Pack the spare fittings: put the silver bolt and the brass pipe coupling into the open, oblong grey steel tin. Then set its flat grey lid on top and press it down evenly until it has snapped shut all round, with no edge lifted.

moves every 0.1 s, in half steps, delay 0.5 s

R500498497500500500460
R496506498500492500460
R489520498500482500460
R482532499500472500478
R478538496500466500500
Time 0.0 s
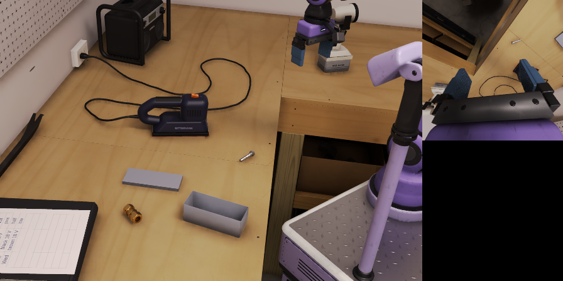C534 R573665598500600501419500441094e654584539

R475540496500464500500
R476540498500464500500
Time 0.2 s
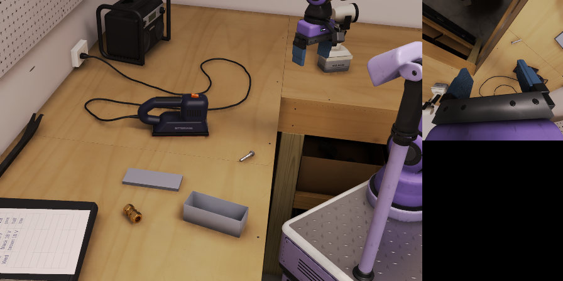C534 R572666598500600501420500439065e654584540

R476540498500464500500
R476540498501464502500
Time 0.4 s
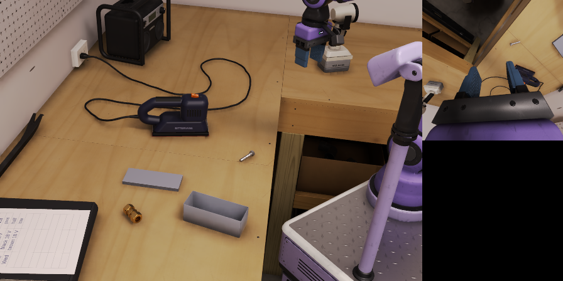C534 R570671598500600500429500429043e651583542

R476540498501464502500
R476538495500464500500
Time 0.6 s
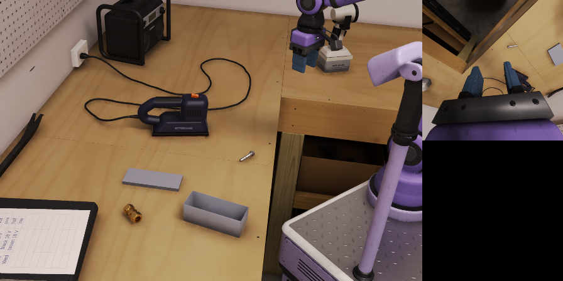C534 R567675598500600500440500420043e648583545

R475540496500464500500
R476540498500464500500
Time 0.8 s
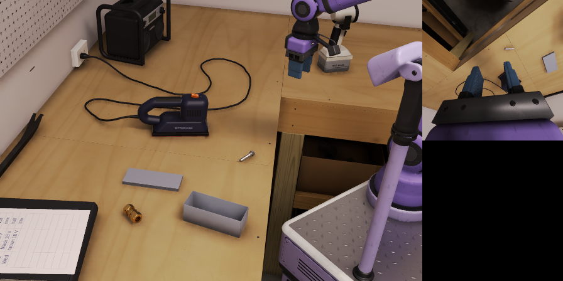C534 R565679598500600500449500414043e644583548

R476540498498464501500
R476540498498464501500
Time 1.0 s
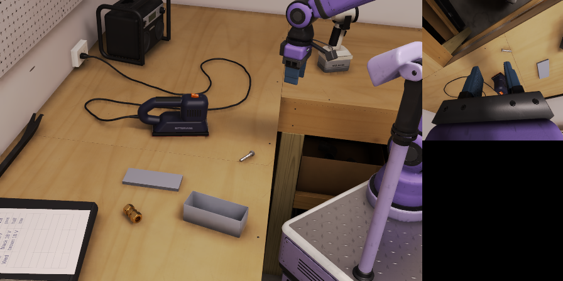C534 R561685598500600501464501407043e641583550

R476540498500464500500
R476538498501464502500
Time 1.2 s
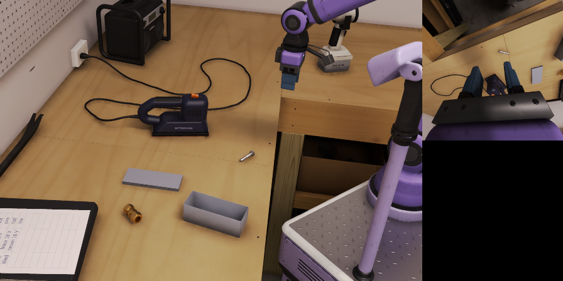C534 R559688597500600501474501403043e637583553

R475540496501464502500
R476540495500464500500
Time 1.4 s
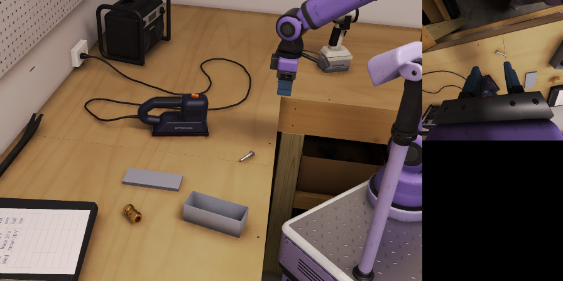C534 R555694597500600500491500400043e632583556

R476540498500464500500
R477540499500464500500
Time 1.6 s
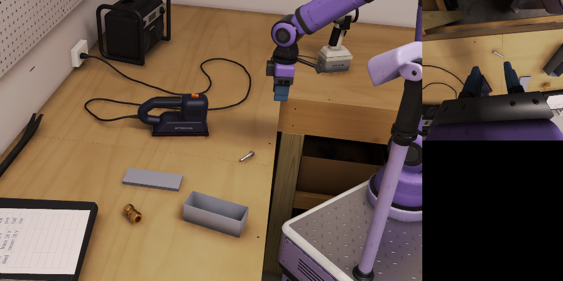C534 R553697597500600500502500400043e627584559

R476544498500464500500
R475546496501466502500
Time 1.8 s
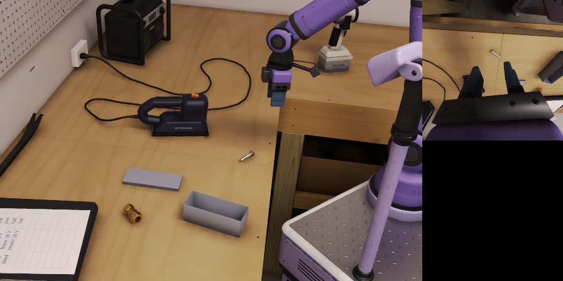C534 R550703597500600500519500402043e623585561

R476550498501464502500
R476552498500464500500
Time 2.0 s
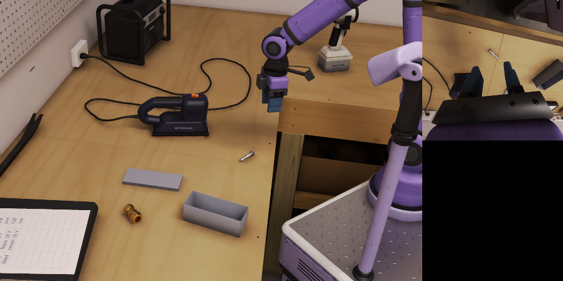C534 R547708597500600500533500405043e618586564

R476562498498466501500
R479568498498468501500
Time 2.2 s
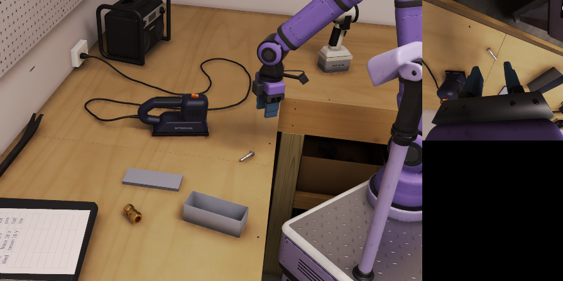C534 R545712597500600500542500409043e613588567

R486562498500476500500
R493546497501488502500
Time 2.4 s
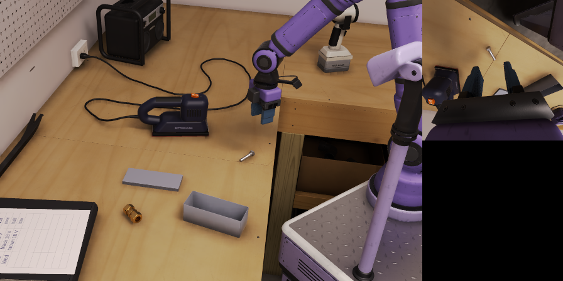C534 R542717597500600501554500416043e608590571

R499530498501496502500
R500518500
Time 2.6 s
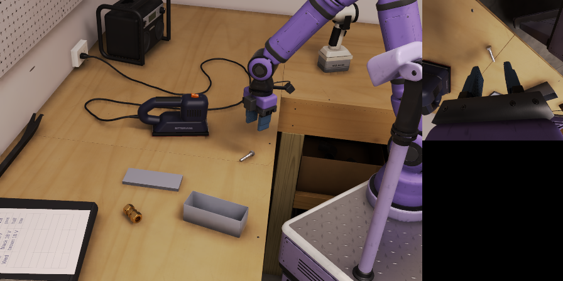C534 R539727597500600500567500426043e602593575

R502508499
R502502499500500500500
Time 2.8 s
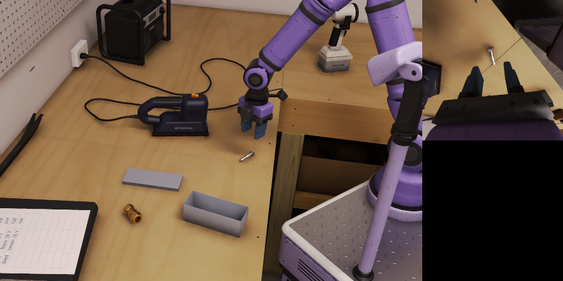C534 R537733596500600500573500432043e596596579

hold
hold
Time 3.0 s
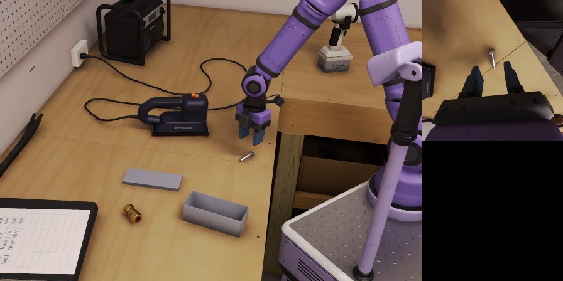C534 R537736597500600500574500432043e593598580

hold
hold
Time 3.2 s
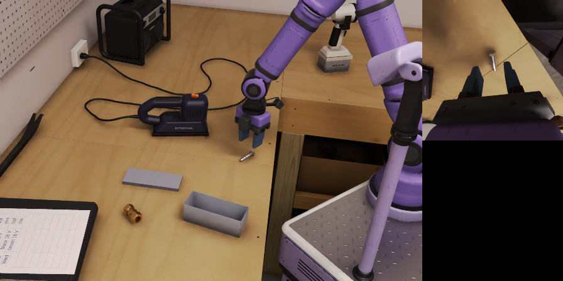C534 R537737597500600500574500432043e592599581

hold
R502496496
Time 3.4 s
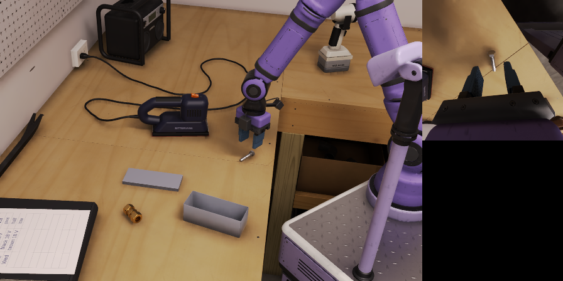C534 R537737597500600500574500432043e592599581

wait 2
R500500497
R494514492500504500500
R488530487500508500500
R487540485500510500500
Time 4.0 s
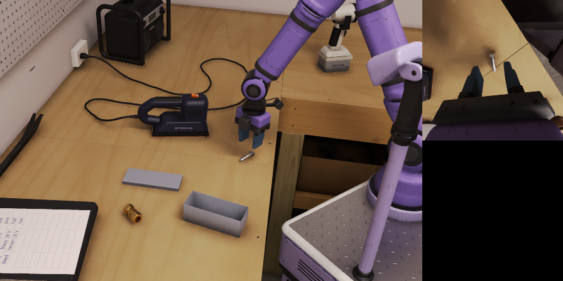C534 R537737596500600500574500432043e592599581

R488540487500508500500
R493532490500504500500
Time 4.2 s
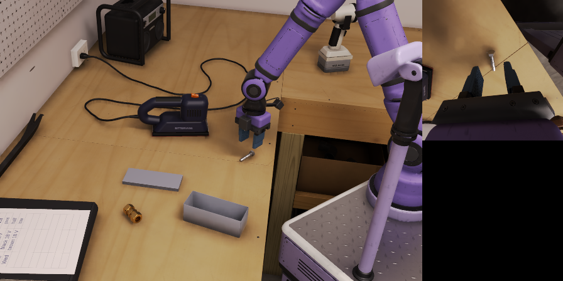C534 R537737596500600500573500432043e592599581

R499522496
R502514499
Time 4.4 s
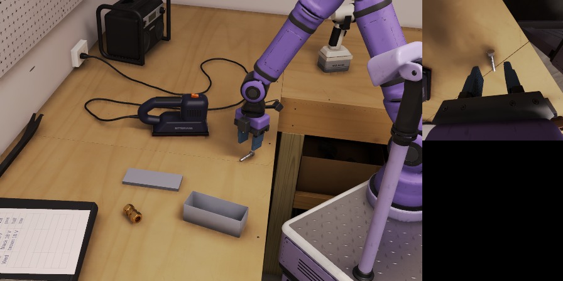C534 R535742594500600500571500429043e588601581

R502508499
R502504499
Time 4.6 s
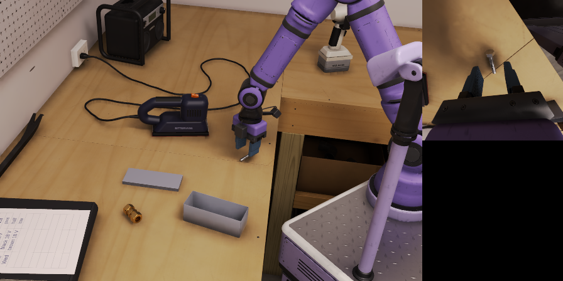C534 R534746593500600500569500428043e584603581

hold
hold
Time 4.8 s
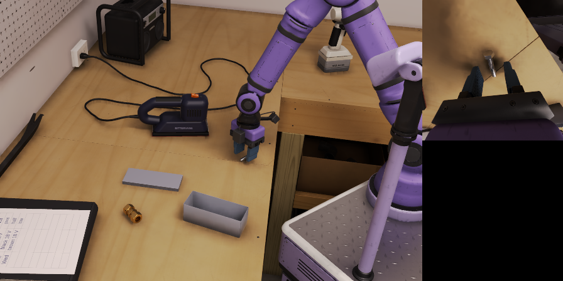C534 R534748593500600500569500427043e582605582

R502498499500500500460
R502498499500500500460
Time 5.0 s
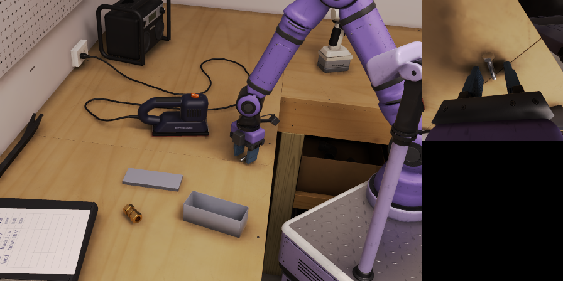C534 R534749593500600500569500427043e581606582

R502498499500500500460
hold
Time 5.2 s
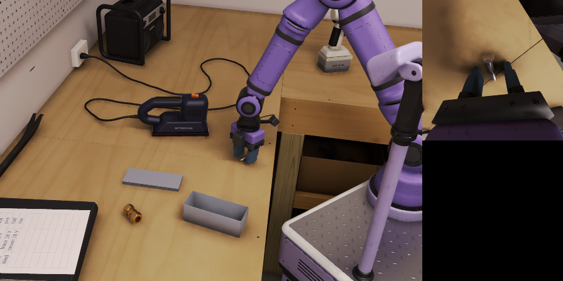C534 R534749593500600500569500428043e581606582

hold
hold
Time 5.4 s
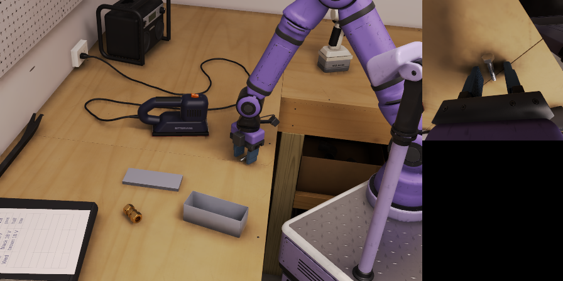C534 R534749593500600500569500428041e581606582

hold
hold
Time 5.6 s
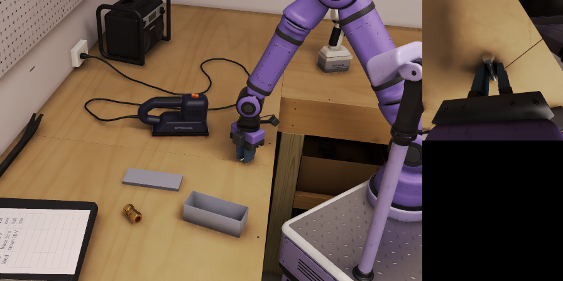C534 R534749593500600500569500427009e581606582

R500476497
R500452493501502502500
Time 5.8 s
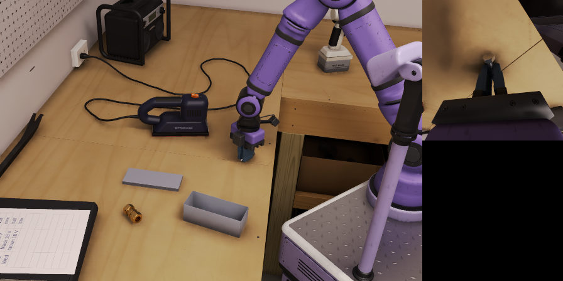C534 R534749593500600500569500427008e581606582

R498430477501510502500
R495420456500518500500
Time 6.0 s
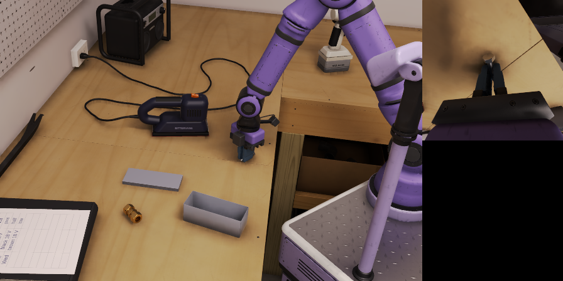C534 R534749593500600500569500427008e581606582

R490430435500528497500
R487452421500534497500
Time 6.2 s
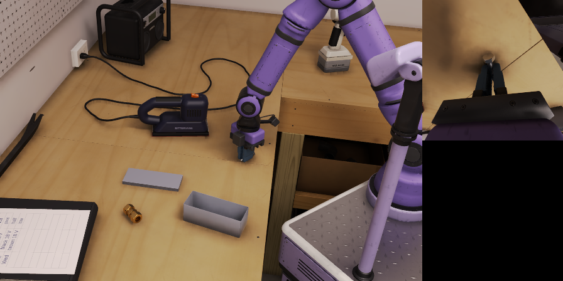C534 R534748593500600500569500427008e582605582

R487474413500536500500
R488488415500536500500
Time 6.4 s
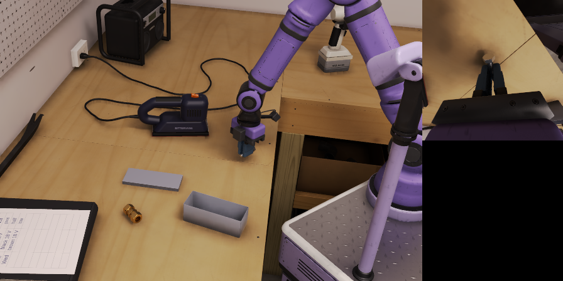C534 R533738590499600500565501424008e587601578

R487494413500538500500e490498445
R487496413500536500500
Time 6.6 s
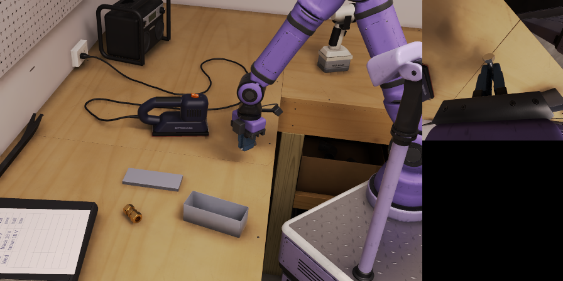C534 R532731582500600500556500417008e592597572

R485496412500536500500
R488498415500536500500
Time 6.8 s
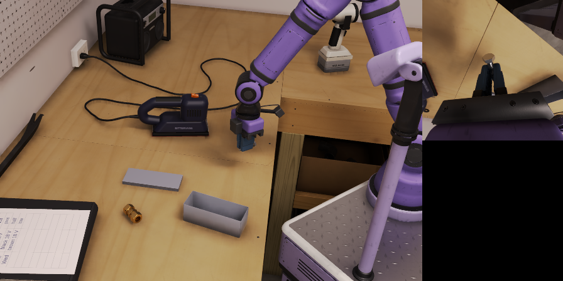C534 R530729573500600500544500410008e592595566

R488498415500538500500
R487496413500538500500
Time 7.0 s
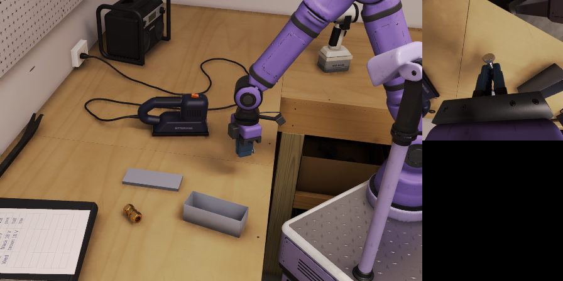C534 R529729566500600500534500406008e591595560

R488496415500536500500
R488498415500536500500
